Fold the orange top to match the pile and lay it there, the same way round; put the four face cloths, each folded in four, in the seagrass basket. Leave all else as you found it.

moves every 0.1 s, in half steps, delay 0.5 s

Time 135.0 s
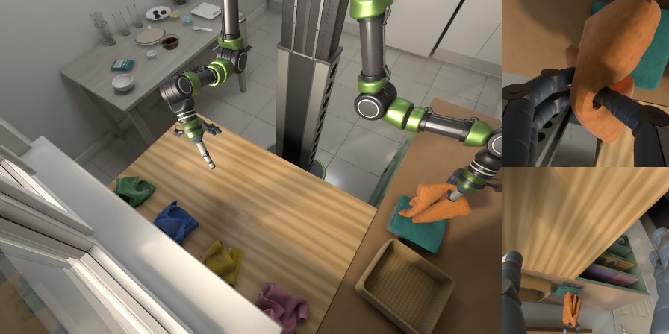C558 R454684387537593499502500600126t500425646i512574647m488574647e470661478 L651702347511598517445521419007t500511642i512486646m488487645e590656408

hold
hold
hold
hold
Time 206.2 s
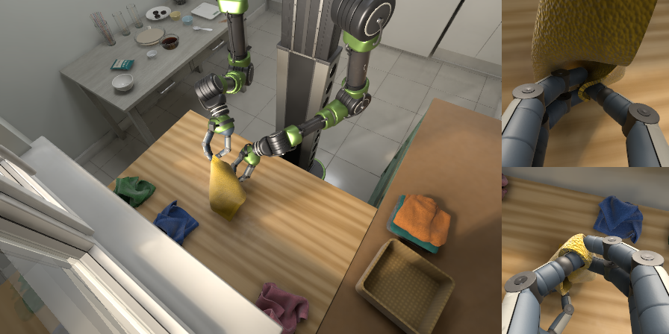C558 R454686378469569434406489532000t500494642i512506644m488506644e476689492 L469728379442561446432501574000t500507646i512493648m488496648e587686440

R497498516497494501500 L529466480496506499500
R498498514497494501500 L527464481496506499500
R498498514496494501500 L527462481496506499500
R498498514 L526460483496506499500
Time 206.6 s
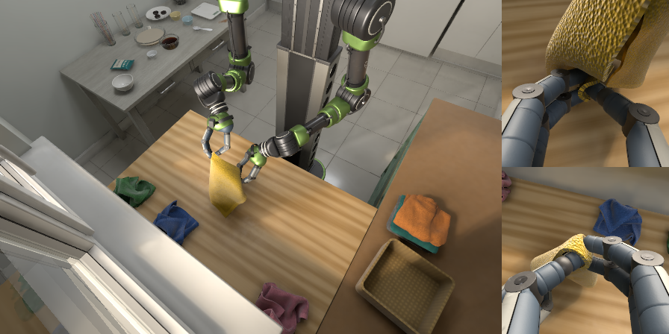C558 R454685380471567432405488529000t500494642i512506644m488506644e477689494 L475723375440560448436502577000t500507646i512494648m488496648e588685444

R498500514497496501500 L524458483497506497500
R498498514497496503500 L524456483497506497500
R497500516497496503500 L522454482497506497500
R497500516496496501500 L524454484496506499500
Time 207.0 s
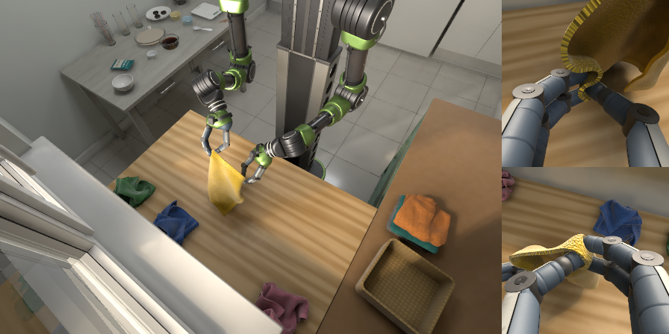C558 R453685382472566430404488526000t500494642i512506644m488506644e478689496 L480717372438560449439505579000t500507646i512494648m488496648e586685447

R497500516496494501500 L521452486496506499500
R496500513 L521452486496506499500
R495500515497496501500 L519450485496506499500
R498500514497496501500 L519450485496506499500
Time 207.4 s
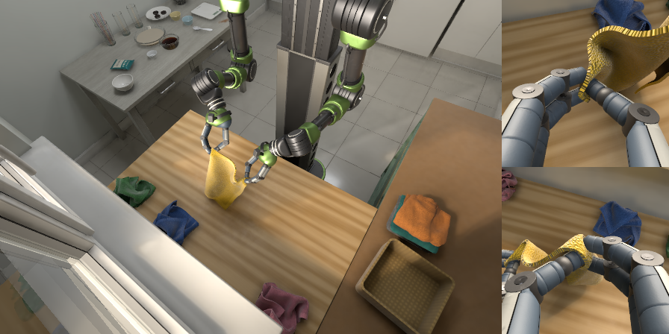C558 R453685384474564428404488524000t500494642i512506644m488506644e479689498 L484711368437560450442507581000t500507646i512494648m488496648e584685448

R497500516496496501500 L517450486497506497500
R496500513496496501500 L516450488499506497500
R496500513496496501500 L514452490499506497500
R496502511497496501500 L511456491498506499500
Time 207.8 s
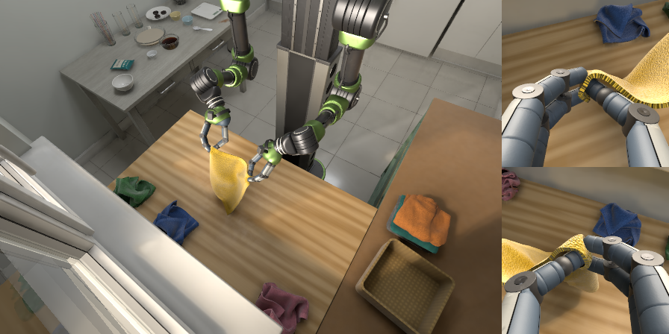C558 R452685386475562426403488522000t500494642i512506644m488506644e480689501 L487703366436559451445509583000t500507646i512494648m488496648e581686448

R496502511497496501500 L508462494
R499500510 L508466494498504499500
R500500508 L506472495498504499500
R500500506499498502500 L505476497
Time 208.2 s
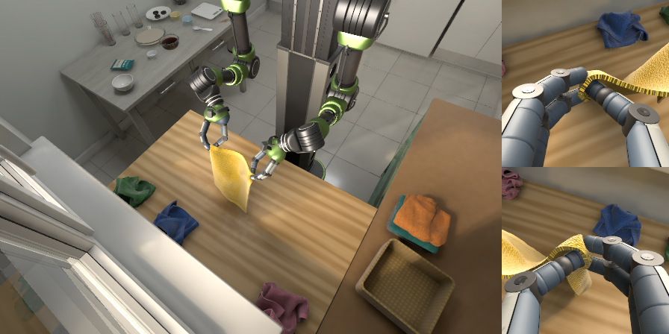C558 R452685388477561424403488520000t500494642i512506644m488506644e482688503 L490695363435560453448511585000t500507646i512494648m488496648e577687446

R499500504 L503484499498502499500
hold
hold
hold
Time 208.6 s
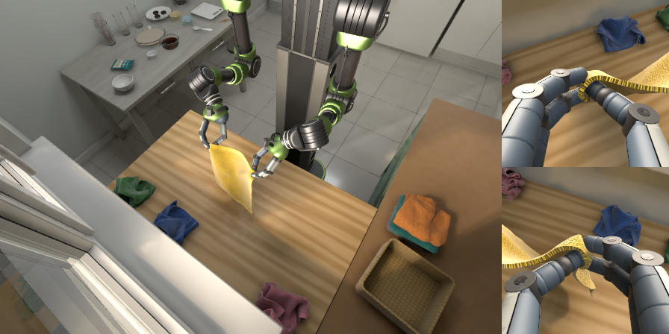C558 R451686390478559423402487518000t500494642i512506644m488506644e483688504 L491688362434559454450512586000t500507646i512494648m488496648e574688443

hold
hold
hold
hold
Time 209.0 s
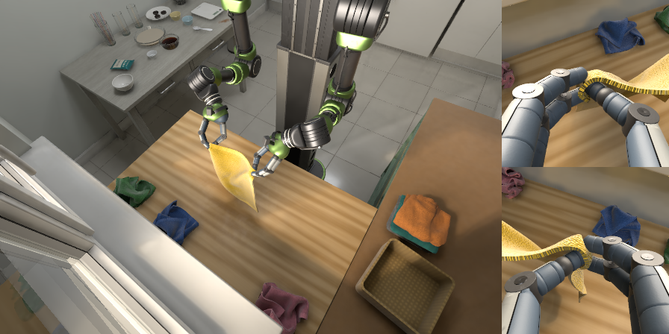C558 R451686390478559422402487517000t500494642i512506644m488506644e483688505 L492686361434559454451513587000t500507646i512494648m488496648e573688441

hold
hold
hold
hold
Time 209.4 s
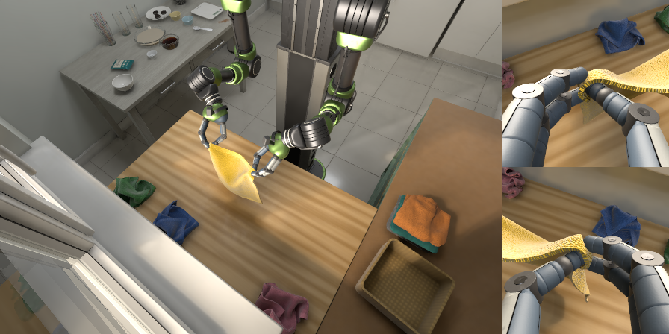C558 R451686390478559422402487517000t500494642i512506644m488506644e483688505 L491686361434559454452513587000t500507646i512494648m488496648e573688441

hold
hold
hold
hold
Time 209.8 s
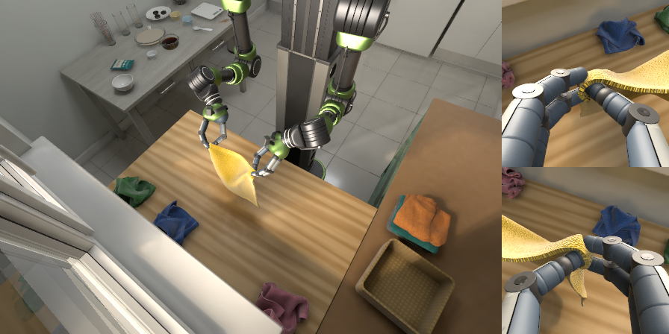C558 R451686390478559422402487517000t500494642i512506644m488506644e483688505 L491686361434559454452513587000t500507646i512494648m488496648e573688441

hold
hold
hold
hold
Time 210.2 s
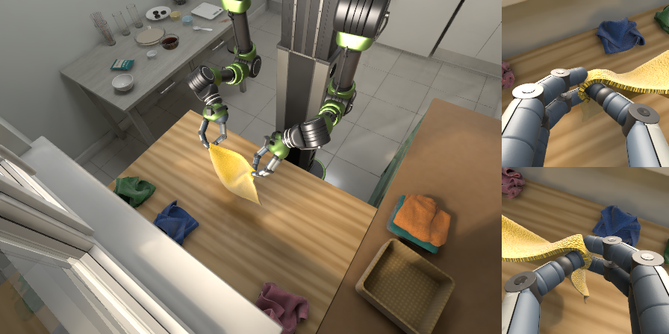C558 R451686390478559422402487517000t500494642i512506644m488506644e483688505 L491686361434559454452513587000t500507646i512494648m488496648e573688441

hold
hold
hold
hold
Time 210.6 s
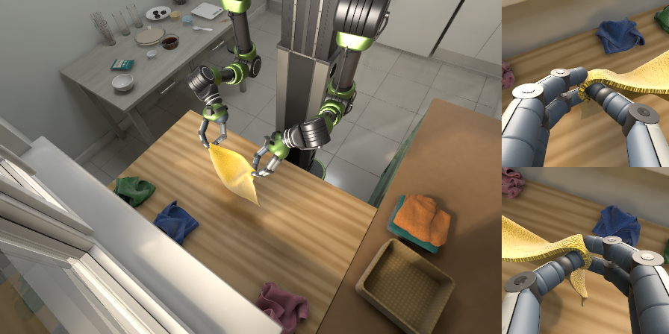C558 R451686390478559422402487517000t500494642i512506644m488506644e483688505 L491686361434559454452513587000t500507646i512494648m488496648e573688441

hold
hold
hold
hold
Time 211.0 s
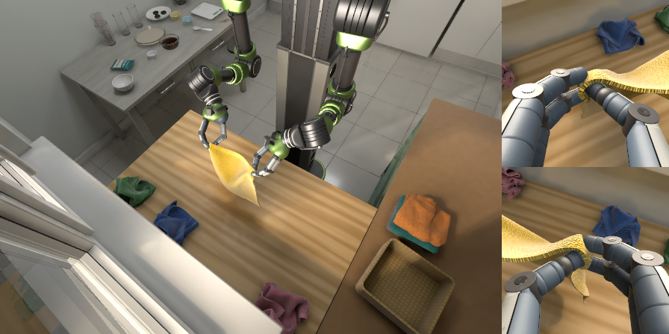C558 R451686390478559422402487517000t500494642i512506644m488506644e483688505 L491686361434559454452513587000t500507646i512494648m488496648e573688441

hold
hold
hold
hold
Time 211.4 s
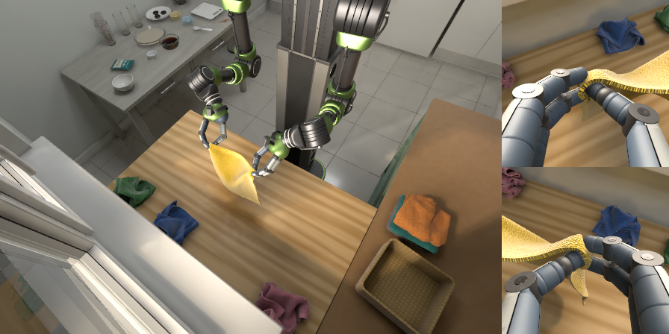C558 R451686390478559422402487517000t500494642i512506644m488506644e483688505 L491686361434559454452513587000t500507646i512494648m488496648e573688441

hold
hold
hold
hold
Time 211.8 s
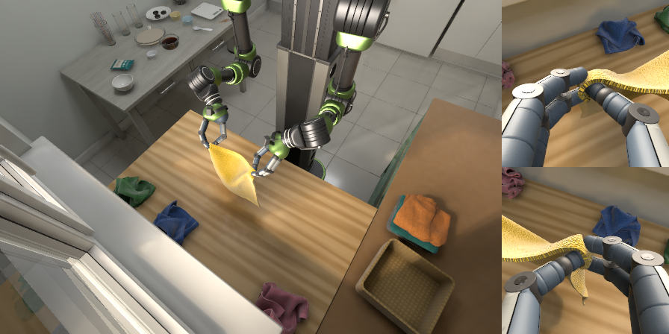C558 R451686390478559422402487517000t500494642i512506644m488506644e483688505 L491686361434559454452513587000t500507646i512494648m488496648e573688441

hold
hold
hold
hold
hold
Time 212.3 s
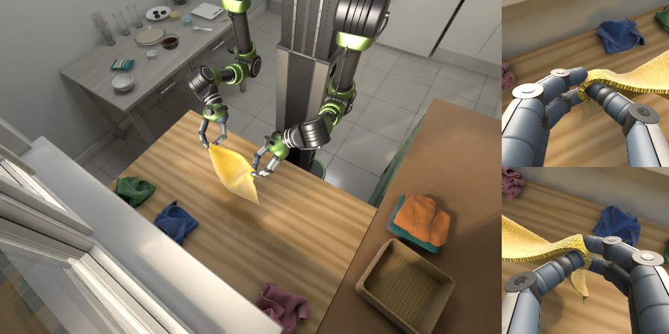C558 R451686390478559422402487517000t500494642i512506644m488506644e483688505 L491686361434559454452513587000t500507646i512494648m488496648e573688441

hold
R501498504 L501498503
R499498510 L500498508
R495498515 L495498515
R491500522 L493498523
R487500527 L489498528
R484500531 L488500530
R481500534 L486500531
R479500533 L483502533
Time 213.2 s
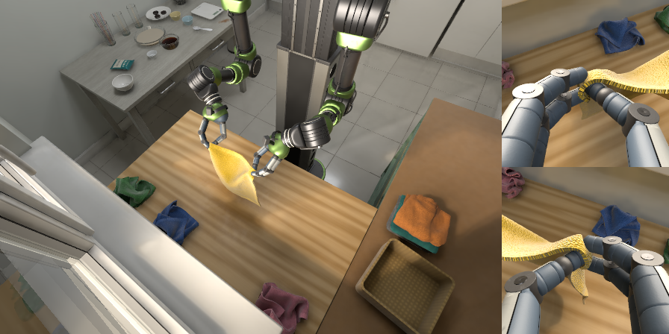C558 R450686391478559422402487517000t500494642i512506644m488506644e484688505 L491686362434559454451513587000t500507646i512494648m488496648e573688441

R477502535498500499500 L482504532
R475504532 L481504528
R476506528 L480506523
R476506524501500498500 L481510515
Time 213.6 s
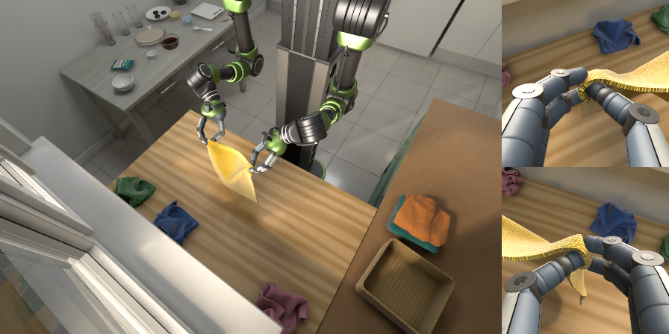C558 R448686395478559422402487517000t500494642i512506644m488506644e486687506 L489686366434559454451513586000t500507646i512494648m488496648e575688443

R475506519 L481516509
R477510514 L480524502
R477516507 L482530497
R479526502 L482530492
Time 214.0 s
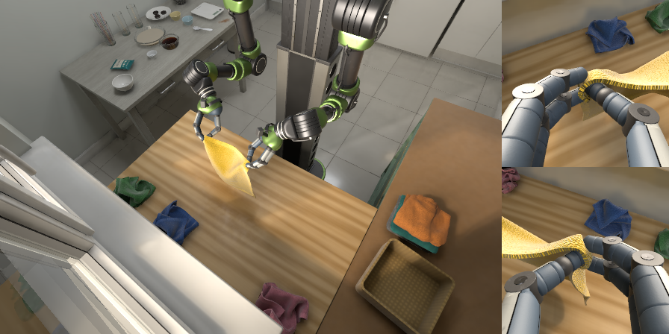C558 R444686401479559422402487517000t500494642i512506644m488506644e489687507 L486687371434559454451513586000t500507646i512494648m488496648e578687444

R480530498 L483526488
R480530491502500501500 L483520482503502499500
R481526486 L483518476
R479522479503498499500 L482518471
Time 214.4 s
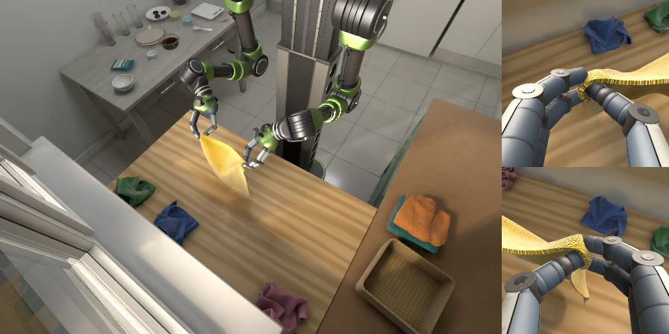C558 R440688403479559422402488517000t500494642i512506644m488506644e491687506 L483690372434559454451513586000t500507646i512494648m488496648e580687444

R481520473503498499500 L482518469503502499500
R480518469503498499500 L482518469
R481518467503498499500 L482518471503502497500
R480518469503498499500 L481518473
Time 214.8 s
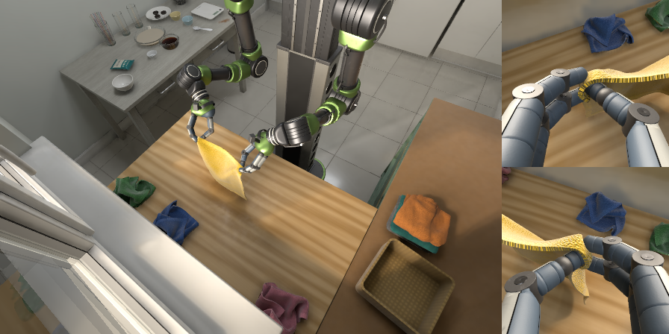C558 R436693403479559422402488517000t500494642i512506644m488506644e490687504 L480694370434560455452512587000t500507646i512494648m488496648e579687442

R482520471503498499500 L483520476503502497500
R483520474503498499500 L484520476503502497500
R483520474504498499500 L484520476503502497500
R483522476505498497500 L485520474503502497500
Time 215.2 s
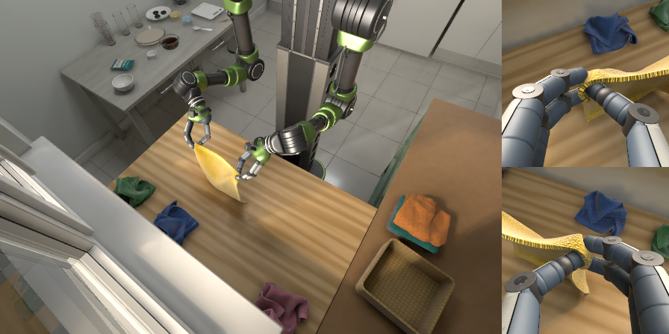C558 R433696398481561423402489516000t500494642i512506644m488506644e486688501 L477697364434561456453511587000t500507646i512494648m488496648e574688437

R481522475505496497500 L484522476503502497500
R481522475 L483520476503504497500
R481522473503496499500 L484522476
R483524476505498497500 L483522476503504497500
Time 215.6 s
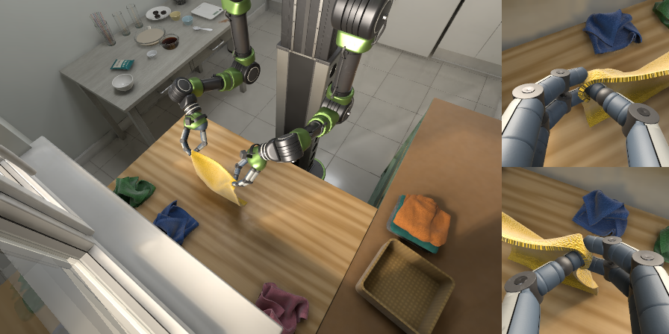C558 R430700393482562424402489514000t500494642i512506644m488506644e481689497 L473701360435563458454511588000t500507646i512494648m488496648e570689433

R483524476505498497500 L484524476503502497500
R484524476505498497500 L484522476503502497500t500475486
R485522474 L484522476503502497500
R485522474505496497500 L484520476505504497500
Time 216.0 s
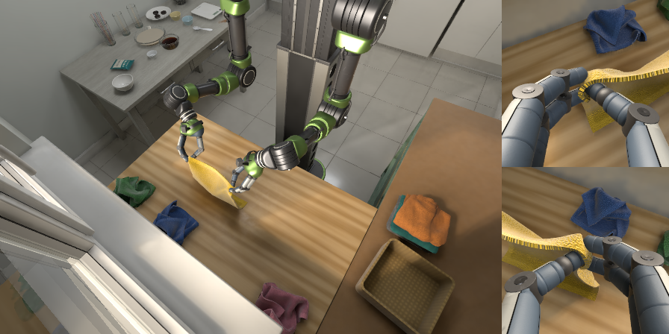C558 R426704388484564425401490512000t500494642i512506644m488506644e477689492 L470705356435565461456510589000t500507646i512494648m488496648e567689428

R483522474505496497500 L484522476505504497500
R483524476505496497500 L484522476505504497500
R483524476505496497500 L484522476504502495500
R483524476505496497500 L484522476504502495500
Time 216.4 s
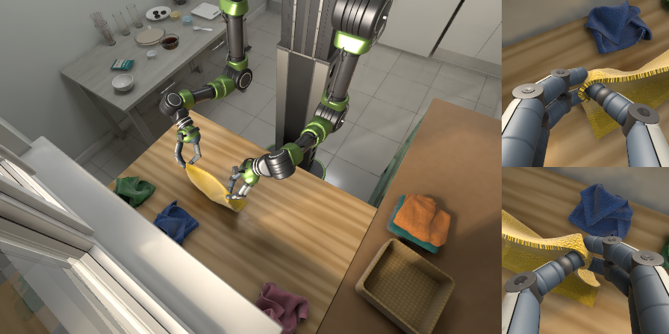C558 R423708384486567427401491511000t500494642i512506644m488506644e473689488 L467709351436567463457509590000t500507646i512494647m488496648e563689424

R483524476506496495500 L484522478506502495500
R483524476506498495500 L484522478505504497500
R484524476505498497500 L486522479505504497500
R486522479505498497500 L488520479503504497500
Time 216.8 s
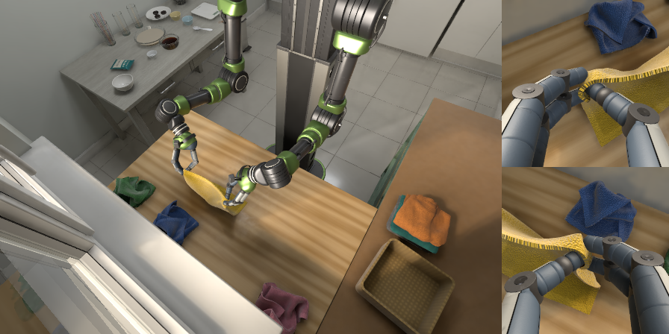C558 R420712379489569428401493508000t500494642i512506644m488506644e468689483 L464713347436569466459507591000t500507646i512494647m488496648e559688419

R487520481505498497500 L490518480503502497500
R488516484505498497500 L490516484503502497500
R490514486 L492514487
R491512489503498499500 L493512489503502499500
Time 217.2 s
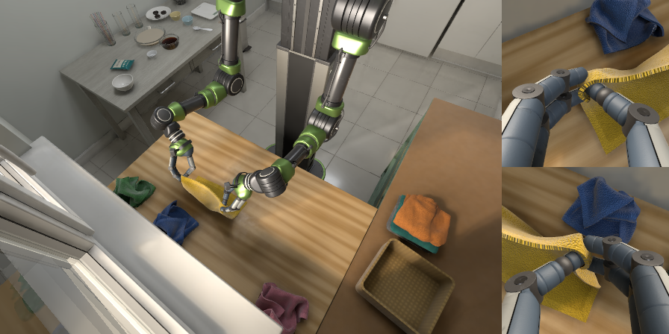C558 R417717375492571430400495506000t500494642i512506644m488506644e464687478 L461717343437571469461506592000t500507646i512494647m488496648e556687414

R494510492 L494510492
L497506495
R499500497 L499500497
hold
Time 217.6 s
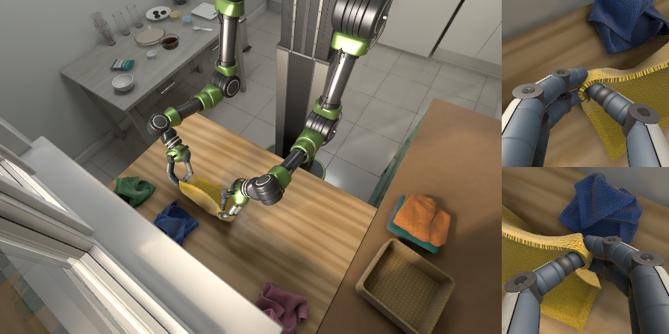C558 R415720372494573432400496505000t500494642i512506644m488506644e460686474 L459720340438573471462504593000t500507646i512494647m488496648e553686409

hold
hold
R503500505 L503500505
R505502510499498502500 L505502510498500499500
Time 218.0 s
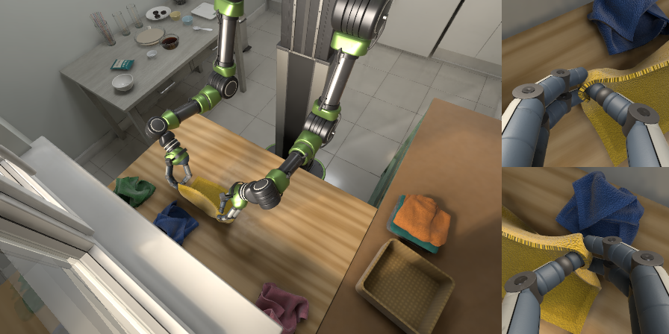C558 R414722370495574433400497504000t500494642i512506644m488506644e458685472 L458722338438574473463504593000t500507646i512494647m488496648e551685407

R507502517 L510502516498502499500
R509504519499498504500 L510502520496502499500
R508504521498498506500 L514504523496502501500
R509506524498498506500 L513506525494502500500
R512508529498496506500 L516510528494504500500
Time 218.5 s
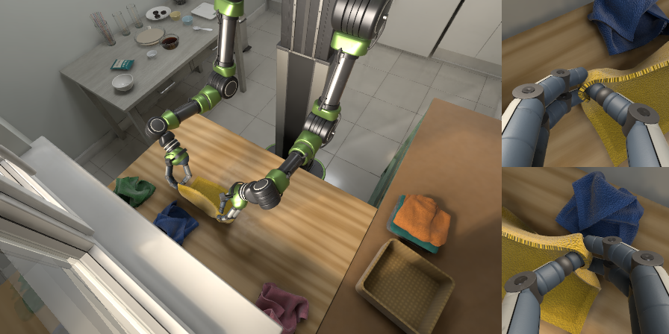C558 R414722370495574433400497504000t500494642i512506644m488506644e458685472 L458722339438574472463504593000t500507646i512494647m488496648e551685407

R513510531498496506500 L516510530494504500500
R513514531498496508500 L517514533494504500500
R511516531498496508500 L517514533492502500500
R512516529498498508500 L518516531492502500500
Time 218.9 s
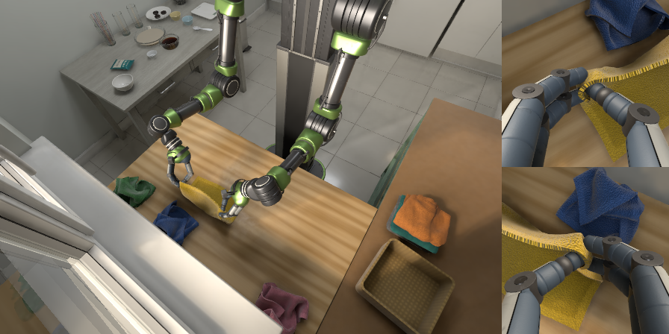C558 R415723373494573432400494503000t500494642i512506644m488506644e460686474 L460723342438573472464506593000t500507646i512494647m488496648e553686410

R512518529498498506500 L518516531494502500500
R512518529498498506500 L516518528494504500500
R510520528498496506500 L516520528
R510522528498496506500 L514522528494504500500
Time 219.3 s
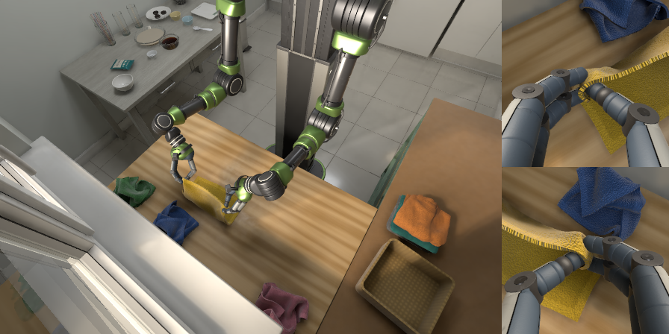C558 R417725378493572431400491501000t500494642i512506644m488506644e463687478 L462725346438572470466509594000t500507646i512494647m488496648e556687414

R511526526498498506500 L514524528494502500500
R511526526498498506500 L514526528494502500500
R511528524498498506500 L514528528494502500500
R509528524498498506500 L515528526
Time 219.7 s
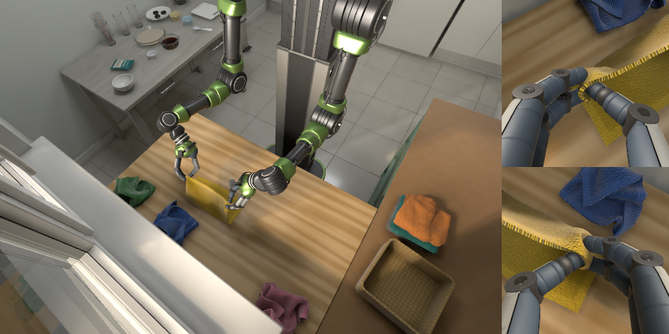C558 R418728383491571430401487500000t500494642i512506644m488506644e467688482 L465728351437571468467513594000t500507646i512494647m488496648e560688419

R510528522498498506500 L514528523494502500500
R510528520498498506500 L514528521494502498500
R509528518498498506500 L512530521494504498500
R509530518 L512530521
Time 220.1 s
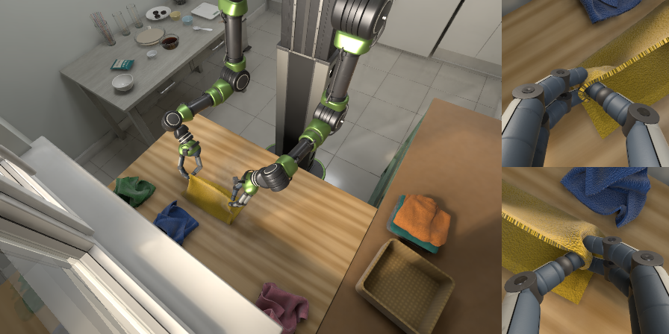C558 R420733387490570429401484498000t500494642i512506644m488506644e470689485 L467732355437570466468516593000t500507646i512494647m488496648e563689424

R509530518499498504500 L513532519496502501500
R510530516499498504500 L513530519
R510530514499498504500 L512532516496502501500
R510530514499498504500 L512530516
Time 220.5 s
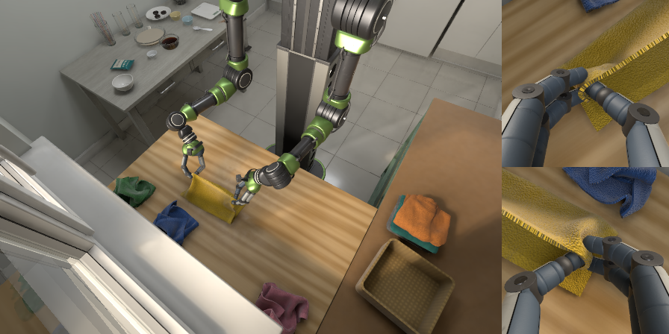C558 R421737390489569428402481497000t500494642i512506644m488506644e473689488 L469737359437569465470519593000t500507646i512494647m488496647e566689427

R511528512 L508528513496502499500
R508524509 L509524511
R508520507499498502500 L508522509
R505516506 L506518506497500501500
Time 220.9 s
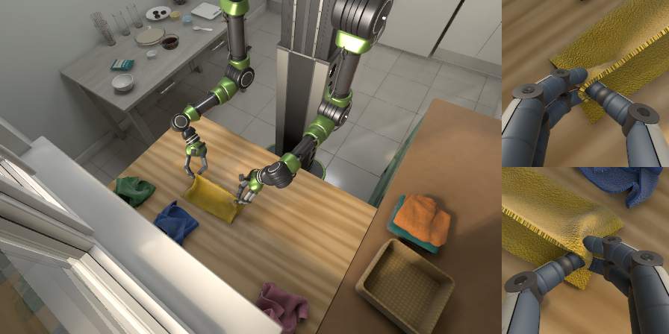C558 R423743393488568428402478496000t500494642i512506644m488506644e475689490 L471742362436568464471521593000t500507646i512494647m488496647e568689430

R505514506 L505514506
R503508503499500502500
hold
hold
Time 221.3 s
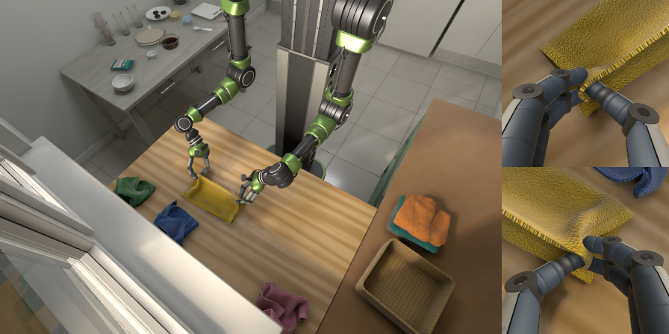C558 R424747394488568427403477495000t500494642i512506644m488506644e476689491 L473747364436568464472523593000t500507646i512494647m488496647e569689431

hold
R497498501m500490496 L503498499i500520490m500519490
R495498503t500508497i500494497m500494498 L504498495t500481490i500515493m500514493
R491496501t500497501i500503500m500503501 L504498493t500498496i500500497m500498497
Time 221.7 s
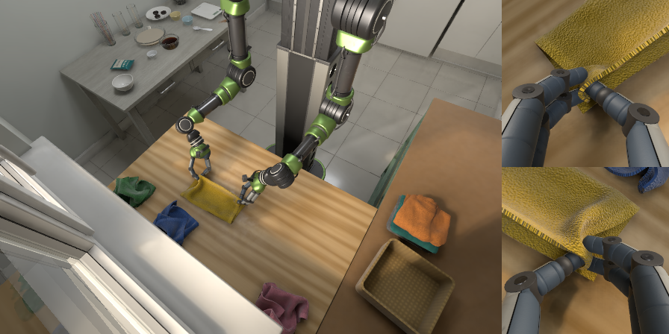C558 R425750395487567427403476495000t500494642i512506644m488506644e476689492 L473749365436567463472524593000t500507646i512494647m488496647e570689432

R491496501t500490503i500509502m500509502 L504498493t500501499i500500499m500497499
R492496500t500485503i500513502m500514502 L504496493t500511499i500490499m500488499
R492496500t500489503i500510502m500510502 L505496491t500507500i500495500m500493500
R492496500t500490501i500510501m500510501 L503496490t500514500i500487500m500486500
R493496502i500505500 L504496493i500490500m500489500
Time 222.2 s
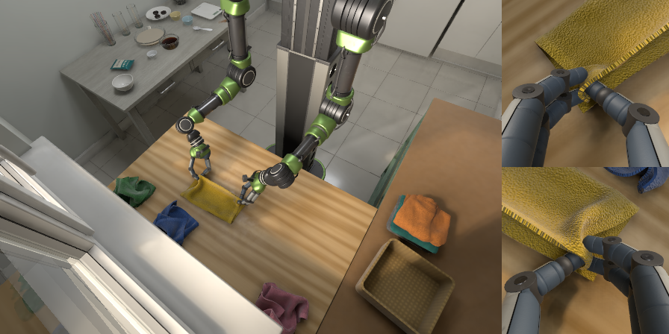C558 R424750395487567427403476495000t500494642i512506644m488506644e476689492 L473749364436567463472524593000t500507646i512494648m488496648e570689432

R496496507t500497500m500504500 L507494498m500492500
R500496515m500501500 L513494504
R502494521 L518494508
R504492526 L524494512
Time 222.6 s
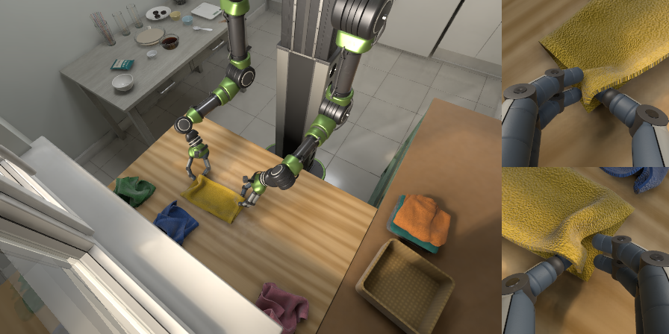C558 R423749395487567427403476495018t500482645i512517646m488517646e476689491 L474749363436567463472524593009t500514645i512488646m488488646e569689431

R504492528 L526492512
R502492528 L526492512
R502492526 L524492510
R502492521i500501500 L522492509t500501500i500499500m500499500
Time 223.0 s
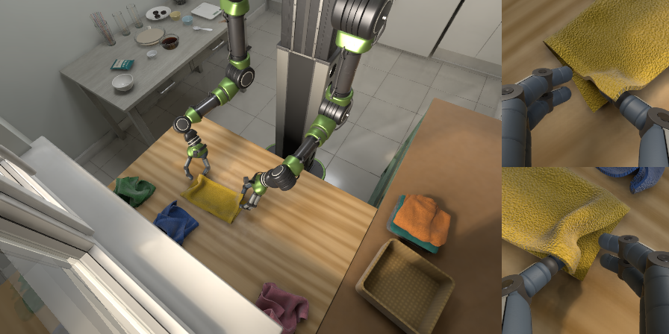C558 R421749395487567427403476495028t500477645i512521646m488522646e475689491 L475749362436567463472524593028t500523645i512479646m488478646e569689432

R500490519503502499500 L519486506503498499500
R497484516504506495500t500499500m500501500 L520480502505494497500t500503500i500496500m500496500
R497476516507510492500i500501500 L525468500509488497500t500503500
R495468515509514490500t500498500i500502500m500502500 L532460498511484497500t500504500i500495500m500495500
